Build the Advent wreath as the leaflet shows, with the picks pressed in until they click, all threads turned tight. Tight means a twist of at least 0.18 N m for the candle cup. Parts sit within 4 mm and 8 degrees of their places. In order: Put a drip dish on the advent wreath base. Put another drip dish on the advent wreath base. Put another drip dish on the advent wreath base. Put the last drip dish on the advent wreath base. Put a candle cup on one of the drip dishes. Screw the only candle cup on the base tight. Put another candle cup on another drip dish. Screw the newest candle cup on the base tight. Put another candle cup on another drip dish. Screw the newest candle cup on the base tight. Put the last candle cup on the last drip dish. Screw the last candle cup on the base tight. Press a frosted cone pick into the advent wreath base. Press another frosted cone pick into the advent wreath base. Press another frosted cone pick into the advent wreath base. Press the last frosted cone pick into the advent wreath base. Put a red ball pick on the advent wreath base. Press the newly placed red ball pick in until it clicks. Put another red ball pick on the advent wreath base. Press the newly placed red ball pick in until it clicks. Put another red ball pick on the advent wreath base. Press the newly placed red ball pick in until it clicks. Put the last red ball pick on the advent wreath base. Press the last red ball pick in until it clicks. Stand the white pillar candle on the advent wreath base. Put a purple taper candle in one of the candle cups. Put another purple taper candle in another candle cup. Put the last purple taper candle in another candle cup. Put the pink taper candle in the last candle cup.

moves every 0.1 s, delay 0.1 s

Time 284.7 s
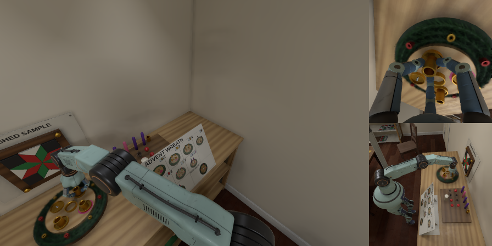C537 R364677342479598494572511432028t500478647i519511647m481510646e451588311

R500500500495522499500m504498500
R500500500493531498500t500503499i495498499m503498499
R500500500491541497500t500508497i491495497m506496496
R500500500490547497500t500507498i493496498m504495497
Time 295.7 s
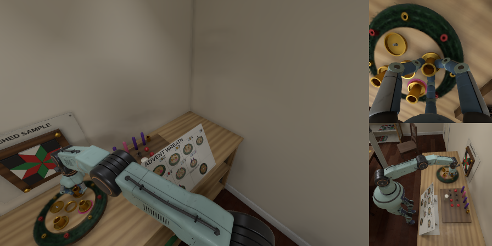C537 R364677343480598494578520560022t500479646i515509645m485510645e451589311

R499501498488551498500
R499501499488551498500t500512495i489493494m509489495
R498501499489547497500
R498501499493530498500
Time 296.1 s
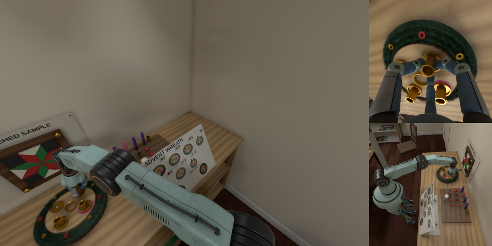C537 R364677343480598493596519478022t500479646i514510644m483510646e451589311

Ri491493496m511490494
hold
hold
R500500500500500500500
Rt499512495i492492497
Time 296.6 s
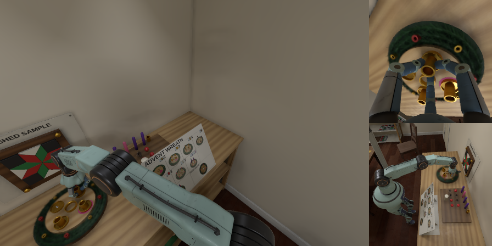C537 R364677343480598494593517468022t500479646i514510644m483510647e451589311

R499501500
hold
R500500500500500500500
hold
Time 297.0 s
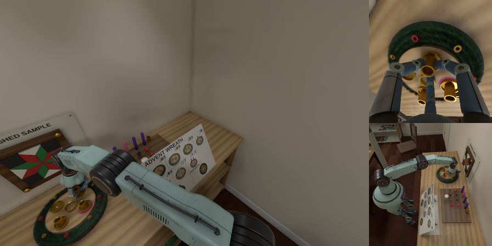C537 R364677343480598494593517468022t500479647i514510644m483509647e451589311

Rt499512494i493492497m512491493
hold
Rt499509496i495495498m509493495
R498501500500497501500t500503499i499499499m503498499
R498502499501494502500t500499500i501501500m499501500
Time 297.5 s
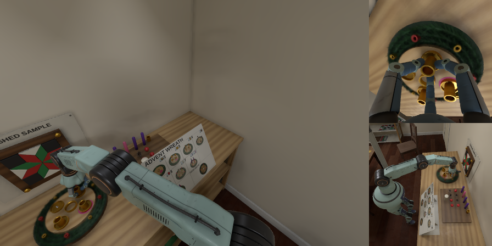C537 R364677343480598494594517470023t500478647i514510645m483510647e451589311

R498502499502490502500t500496500i503501500m497502500
R498501499503483502500t500496500i503501500m496502500
R499501500506469502500m497501500
R499500500510456503500t500499500
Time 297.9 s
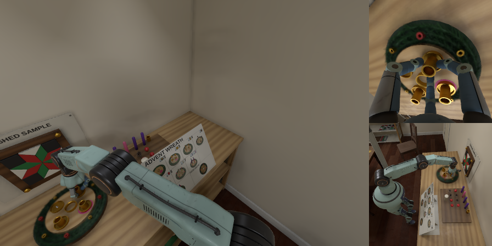C537 R364677343479598493597520490031t500475647i517513645m480511647e451588311

R500500500511450503500i500498500
R500500500511449503500
R500501500511450503500
R500501500511450504500
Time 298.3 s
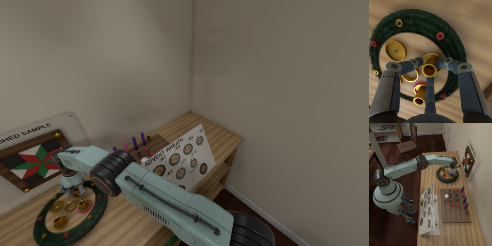C537 R363677343479598494577520561032t500474647i518513645m479511647e451589311

R500500500511450504500
R500499500511450503500
R500499500511450503500
R500500500511450503500
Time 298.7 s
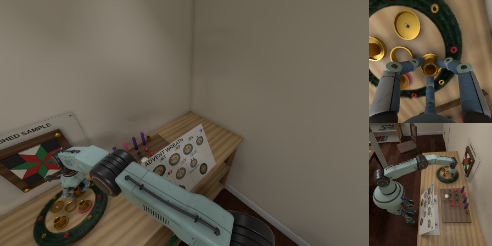C537 R363677343479598494513509599032t500474647i518512645m479511647e451589311

R500500500511450503500i499499499
R500500500511450503500
R500501500511450503500
R501501500511450503500
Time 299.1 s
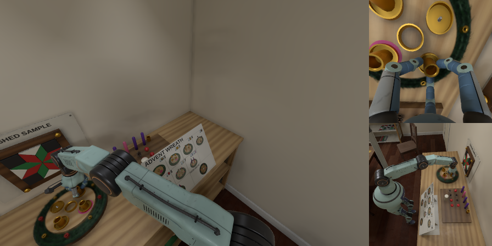C537 R363677343479598494442493581032t500474647i518513645m479511647e451589311

R501500499511450503500
R500499500511450503500
R500500500511449503500
R500500500511450503500
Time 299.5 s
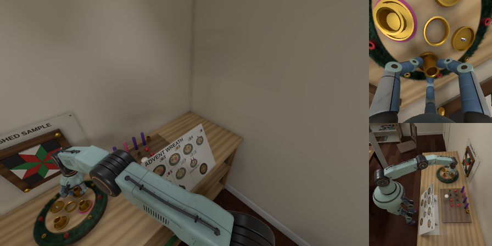C537 R363677343479598493403481517032t500474647i518513645m479511647e451589311

R500500500511449504500i499498500
R500500500511451503500i500499500
R500500500511450503500
R500500500511450503500
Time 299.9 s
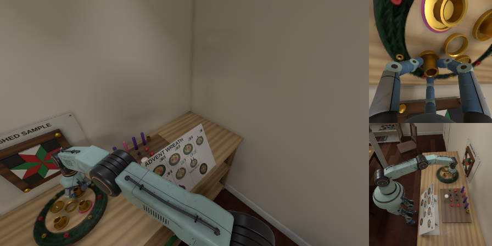C537 R363677342479598493426480436031t500474647i518512645m479511647e451589311

R501500500511450503500
R500500500511450504500
R500500500511450504500i501500500m499501500
R500500500511450503500i501501501
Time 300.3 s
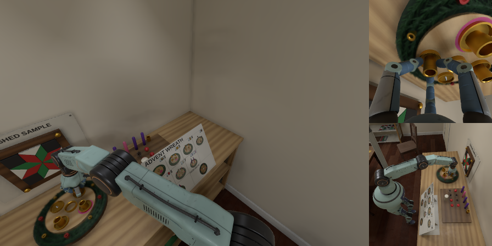C537 R364677342479597493491491401032t500474647i518512645m479511647e451589311

R500500500512449503500
R500500500511454503500i502501501
R500500500506473502500i502500501
Ri502500501
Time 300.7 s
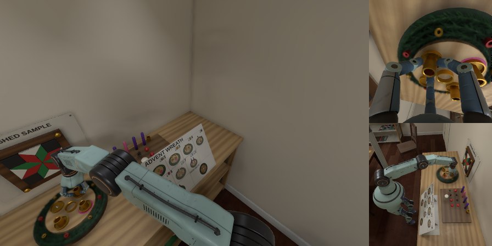C537 R364677342479598493550505414033t500474647i520512646m478512647e451589311

Ri502500501
hold
Rt500505500i496498500m505498500
R500500500499502500500
R500500500499505500500t500505500i496497500m505497500
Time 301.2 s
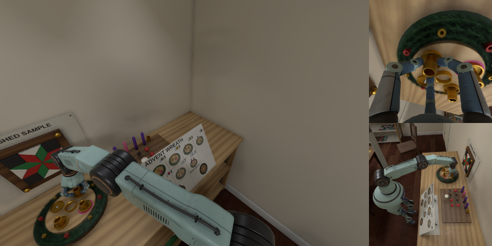C537 R364677342479598493550505414029t500478647i519511647m481511647e451589311

R500500500498509499500t500505500i500499500m505497500
R500500500497514499500t500501499i498499499m502499499
R500500500495523499500t500505497i492497496m507496496
R500500500493532498500t500508496i488494494m510493494
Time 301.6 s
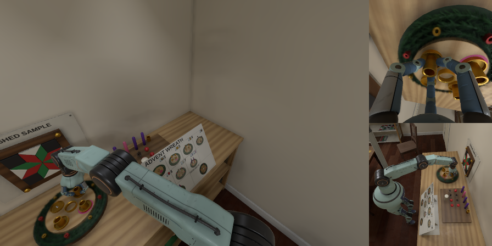C537 R364677342479597493530500404025t500479647i518510646m483511647e451588311

R500500500491542497500i490495496m509492495
R500500500489548497500
R500499500489550497500
R500500500488551496500
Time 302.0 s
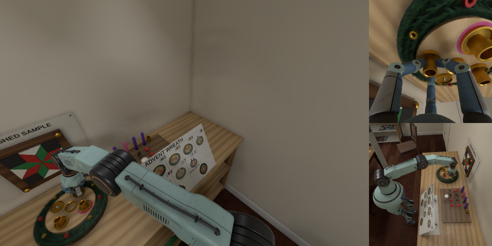C537 R363677342479598494463486408023t500480646i517510646m484511647e451588311

R500500500488552497500m508491495
R500500500488552497500
R500500499488552497500t500506498
R500501499488551497500
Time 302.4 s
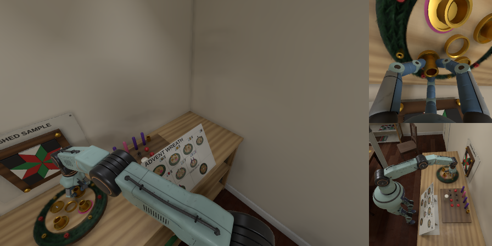C537 R363677343479598494409478464023t500480646i517511646m484511647e451589311

R500501499488552497500
R500501500488552497500t500508497i491493495m509490494
R500501499488552497500t500509497i489492494m510489494
R500501499488551497500t500510496i488491493m511489493
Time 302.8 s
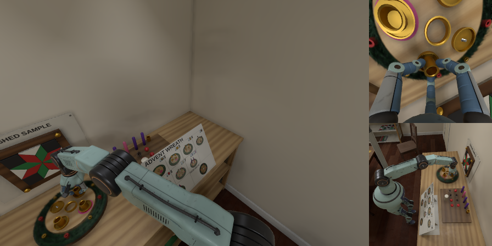C537 R363677343479598494407482533023t500480646i517511647m484511646e451589311

R500501499488551497500
R500501499488551497500m510489494
R500501499488551497500i487492493m509489495
R499501499488552497500
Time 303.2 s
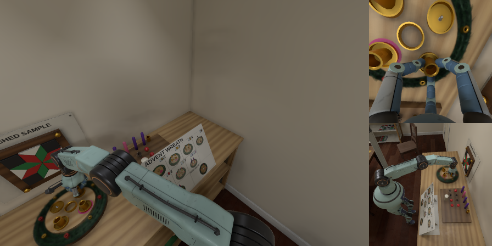C537 R363677343479598494456496589023t500479646i517510646m485510645e451589311

R499501498488552497500
R499501498488552497500t500512495i487494493m507489496
R499501498488552497500
R499501499488552497500
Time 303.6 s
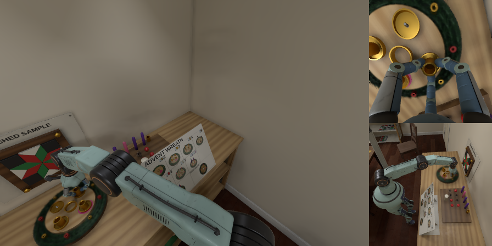C537 R364677343480598494541514590022t500479647i517508646m486510645e451589311

R498501499488551498500m506488496
R498501499488552498500
R498501499488552497500i488496495m505486496
R499500500503485501500
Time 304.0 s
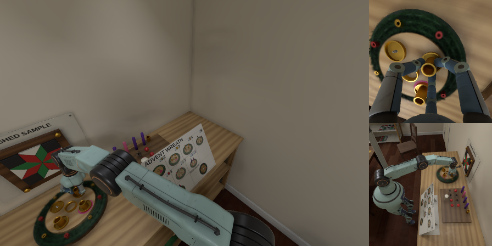C537 R364677343479598493591522534023t500479647i518506645m487513645e451589311

Ri486500495m504482495
hold
R500501499i490496495
Ri491495496
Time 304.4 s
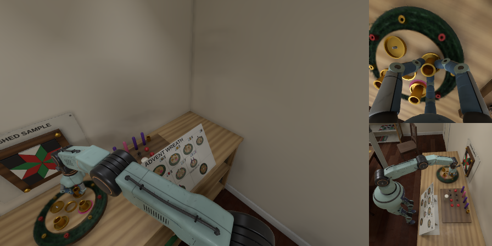C537 R364677343479598493576520562023t500479647i514509645m483509646e451589311

Rt500518491i486491492m514483490
R500501499500499500500t500525486i478487485m523479483
R500501498500502500500i477487485
R500501498498508500500t500526485i478487485m523479483
R500501499497513499500
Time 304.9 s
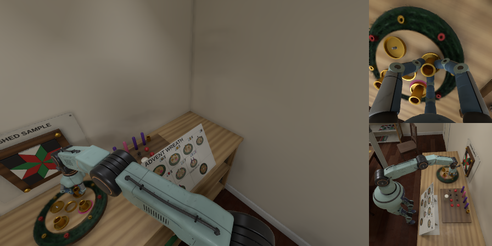C537 R364677343479598494579520557021t500479647i514508645m484510645e451589311

R500501499497515499500
R500501499497514500500t500525486m520477484
R500501499498511500500
R500500500501496500500i474491485m517474484
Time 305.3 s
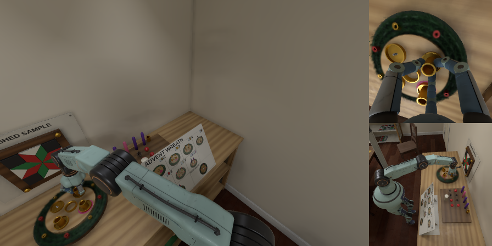C537 R364677343480598494588521542022t500478647i517506645m487511645e451589311

R499500501
hold
hold
Rt500526485i475491486m516474484
Rt500516492i484495493m513485491
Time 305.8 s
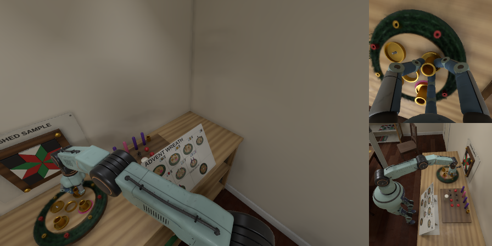C537 R364677343480598494586520547023t500478647i517507645m486511645e451589311

Rt500503499i497499499m502497499
Rt500498500i501501500m499501500
Rt500496500i503502500m497501500
Rt500494500i506504500m492503500
Rt500494500i507506501m490502501
Rt500497500i505505501m490502501
Rm495501501
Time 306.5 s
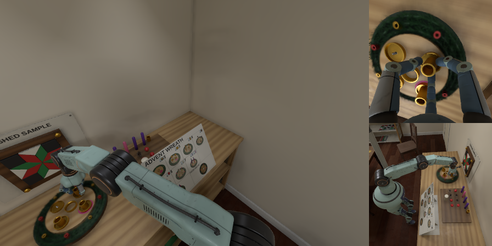C537 R364677343480598494586521547035t500472647i522510646m480514646e451589311

R500496500t500501499m499500500
R500487500
R501474502501500500500t500501500
R504459506503498500500
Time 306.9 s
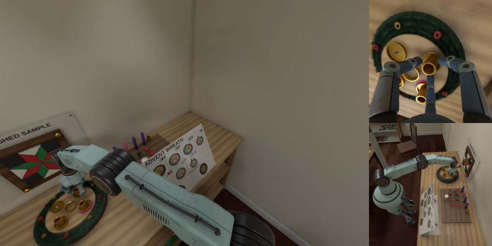C537 R364673343480598494586521547040t500472646i524513646m475514646e452585311

R509452513508493500500
R516454525516487499500
R523464536523482497500
R528479545526480496500
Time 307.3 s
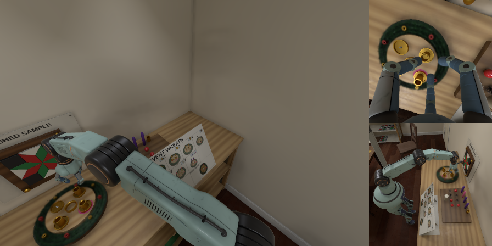C537 R368656350480598504581514558040t500472647i524513646m476514646e456571310

R529492549524481495500
R529498548517481494500
R526500543510484494500
R519500532505490496500
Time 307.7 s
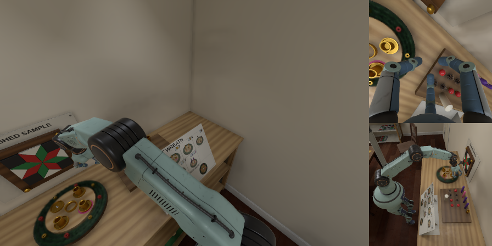C537 R380650370481593530560487579040t500472647i524513646m476514646e463560312

R511501520502495498500
R505500508500498499500
R501500502
R500500500
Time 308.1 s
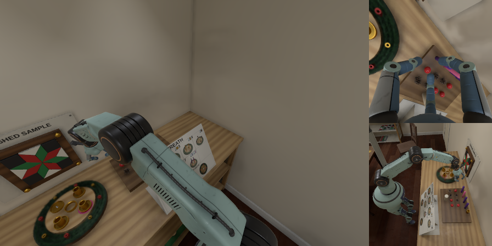C537 R386650380481593532551482584040t500472647i524513646m476514646e465559316

hold
B500499500
B500495500
B500489500
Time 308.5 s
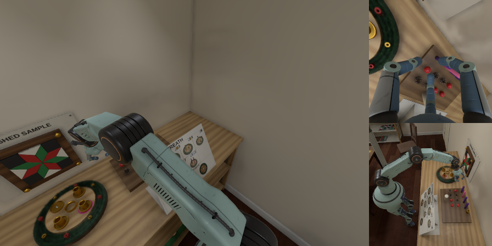C537 R386650380481593532551482584040t500472647i524513646m476514646e465560316

B500483500
B500477500
B500472500
B500468500
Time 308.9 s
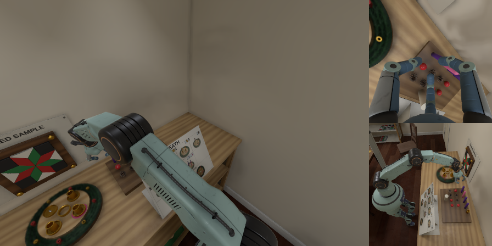C537 R386650380481593532551482584040t500472647i524513646m476514646e465559315

B500466500
B500465500
B500466500
B500468499
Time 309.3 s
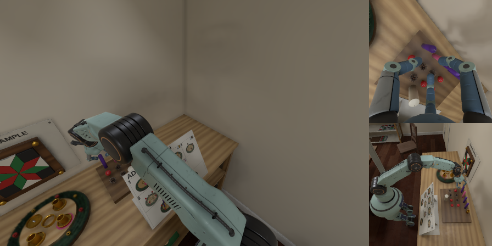C537 R385650380481593532551482584040t500472647i524513646m476514646e465560316

B500471499
B500475500
B500480500
B500485500
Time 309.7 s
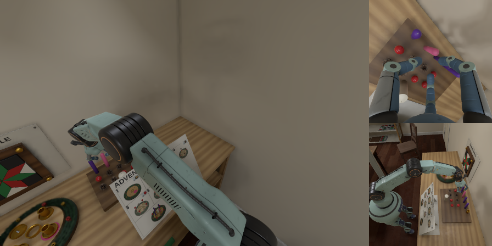C537 R385650380481593532551482584040t500472647i524513646m476514646e464560315

B500492500
hold
hold
R504499507500499499500 B500500500
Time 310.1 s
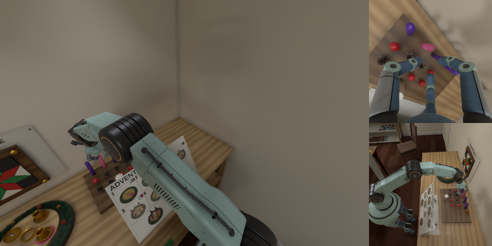C537 R385650380481593532551482584040t500472647i524513646m476514646e465560316

R510498518501496499500
R517496530502491498500
R522494538502487497500
R526494545501483497500
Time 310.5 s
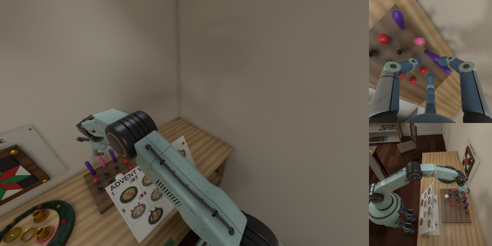C537 R391649389480593531542479588040t500472647i524513646m476514646e467560319

R527494548499481499500
R525494544498482501500
R521496537499484502500
R515502527499488501500
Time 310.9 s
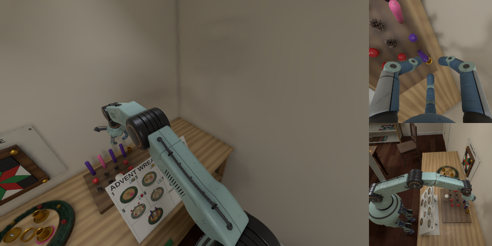C537 R402646410472593523515481597040t500472647i524513646m476514646e476565333

R511511519500490501500
R507526513500489501500
R505539509500488501500
R502546505500492501500
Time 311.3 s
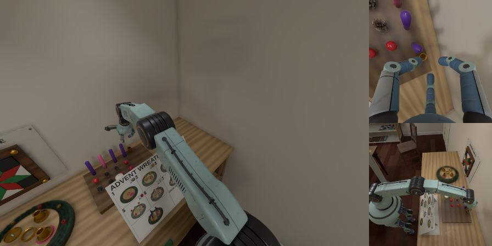C537 R406654416468593518501481598040t500472647i524513646m476514646e478572339

R501544503
R500534501
R500524500
R500511500
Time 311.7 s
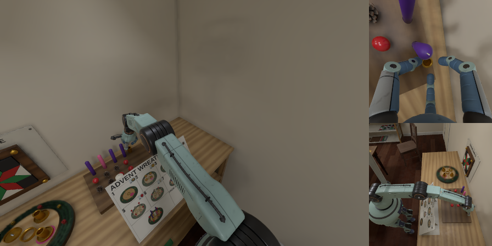C537 R406671417467593516497482598040t500472647i524513646m476514646e478583342

R500504499
hold
hold
R500508501500499501500
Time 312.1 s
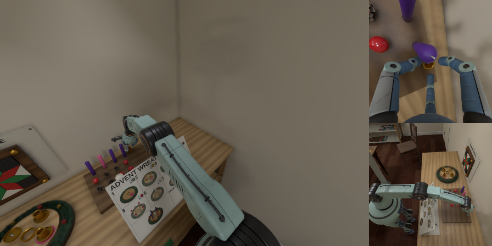C537 R406673417467593517497481598040t500472647i524513646m476514646e477584342

R499516502500498501500
R499519502500498500500
R500516501500498500500
R500509501
